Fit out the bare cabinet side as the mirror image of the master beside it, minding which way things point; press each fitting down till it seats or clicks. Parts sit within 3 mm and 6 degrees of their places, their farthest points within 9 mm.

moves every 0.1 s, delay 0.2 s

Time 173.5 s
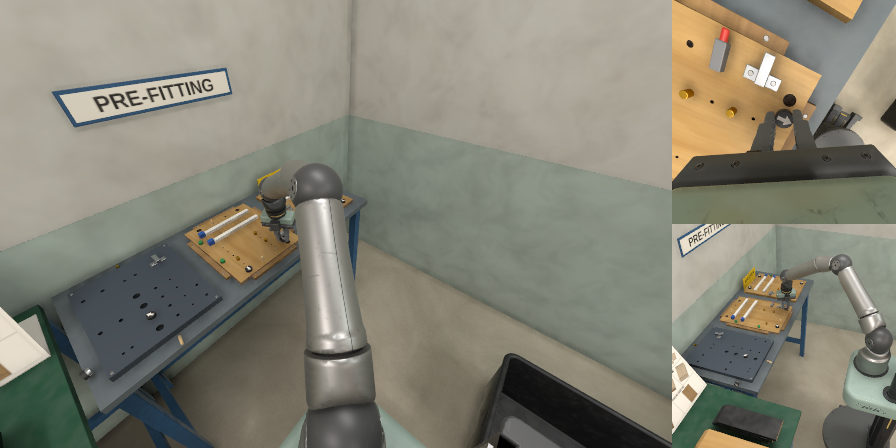C539 R450662426502600509599500484022e491562352

R505503507
R507504508499500501500
R506503507499500501500
R504504505499500500500
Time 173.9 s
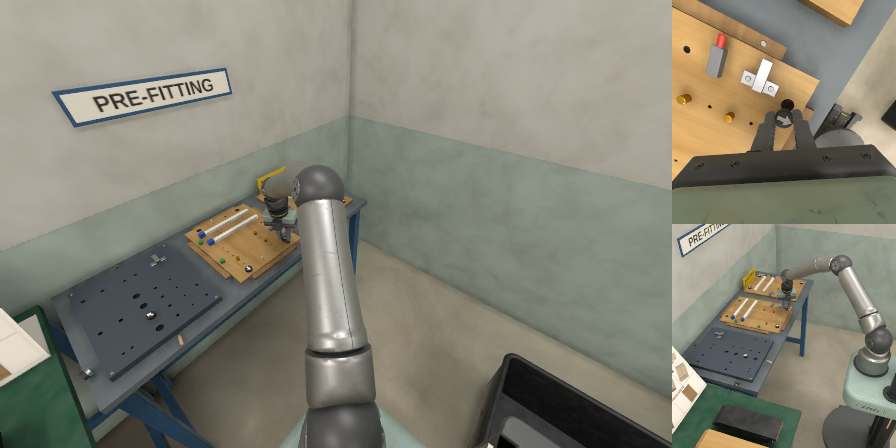C539 R452663428501600508599500484022e491564353

R501505502
R499504500
R500503500
R500503500
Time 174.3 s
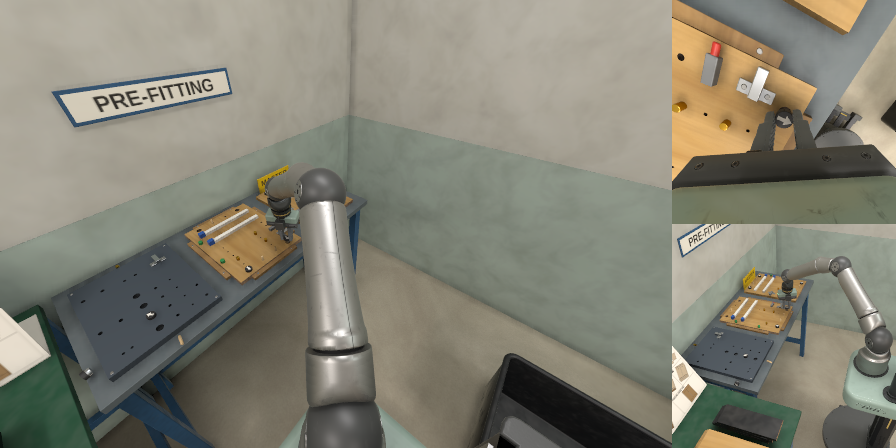C539 R453665430501600507599500484022e492566355

R500503500
R500503500
R500504499
R500504499499500500500
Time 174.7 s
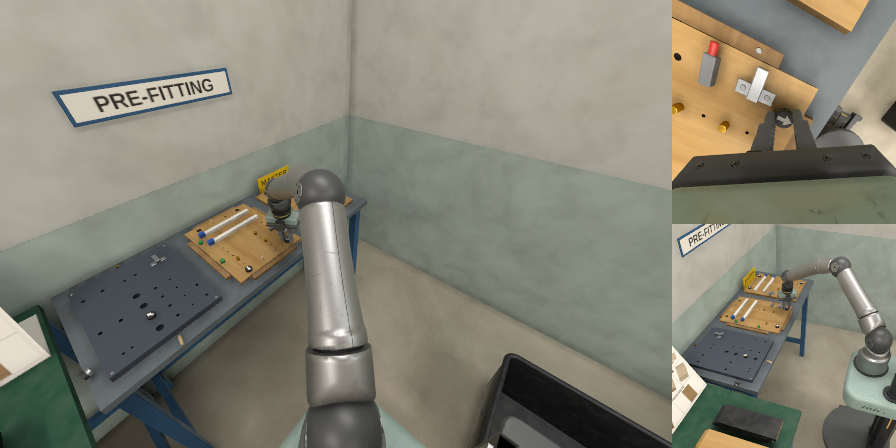C539 R453666430501600507599500484022e492567355

hold
hold
hold
R500508499
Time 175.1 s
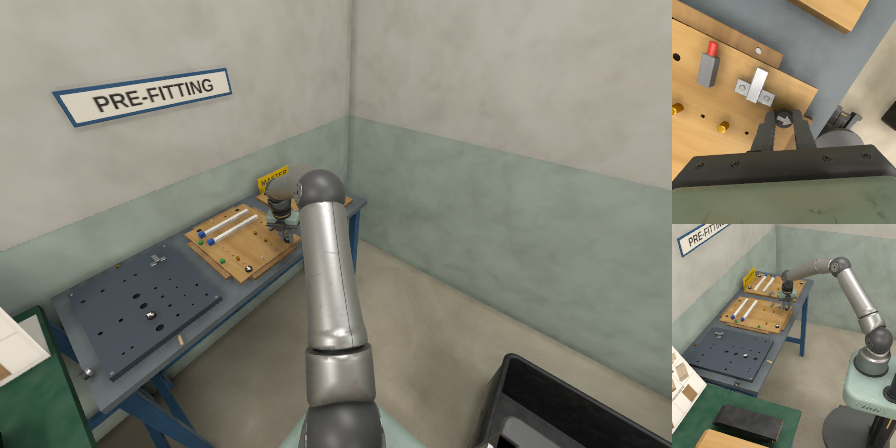C539 R453666430501600507599500484022e492567355

R500513498
R500515498
R500517498498500500500
hold
hold
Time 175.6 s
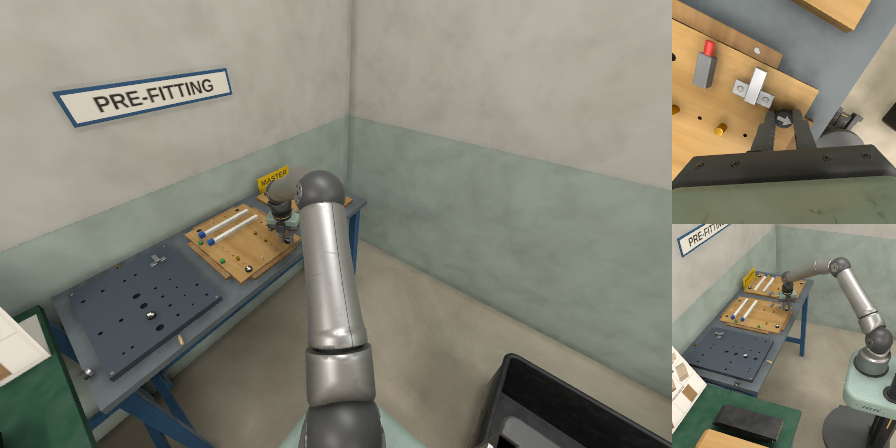C539 R453668430501600507599500484022e492568356

R500509499499500500500
R499503499500500500500
R499501500
R499500500500500500510
